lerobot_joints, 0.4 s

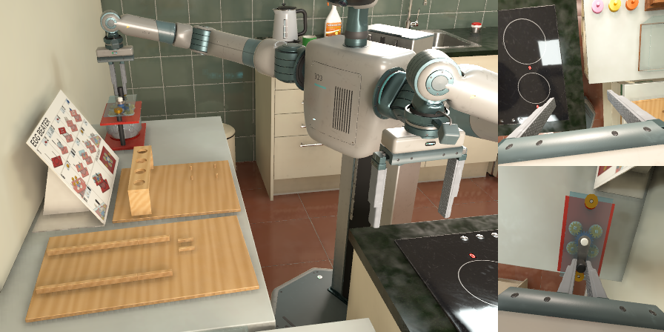R joints 91 86 -75 66 -97 105 -83, 428 -810 173, 0 0 -100, 89 -46 0, 21. L joints 131 80 -104 119 109 -110 106, 414 473 264, 0 0 -100, 91 -42 0, 128. Torso joints 673. Base. Camera 1086 888 743, -53 -71 -46, -80 60 -1
{"right_j1.pos": 91.3, "right_j2.pos": 85.8, "right_j3.pos": -74.6, "right_j4.pos": 66.1, "right_j5.pos": -96.8, "right_j6.pos": 105.4, "right_j7.pos": -83.2, "right_grip.pos": 16, "left_j1.pos": 130.8, "left_j2.pos": 80.3, "left_j3.pos": -103.8, "left_j4.pos": 118.8, "left_j5.pos": 109.2, "left_j6.pos": -109.6, "left_j7.pos": 106.2, "left_grip.pos": 100, "t1.pos": 673.3, "forward.pos": 0.0, "left.pos": 0.0, "turn_left.pos": 0.0}

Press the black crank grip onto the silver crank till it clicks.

{"right_j1.pos": 90.8, "right_j2.pos": 86.1, "right_j3.pos": -74.7, "right_j4.pos": 66.3, "right_j5.pos": -96.3, "right_j6.pos": 104.8, "right_j7.pos": -83.1, "right_grip.pos": 0, "left_j1.pos": 130.8, "left_j2.pos": 80.3, "left_j3.pos": -103.8, "left_j4.pos": 118.9, "left_j5.pos": 109.2, "left_j6.pos": -109.6, "left_j7.pos": 106.3, "left_grip.pos": 100, "t1.pos": 673.5, "forward.pos": 0.0, "left.pos": -0.1, "turn_left.pos": 0.0}
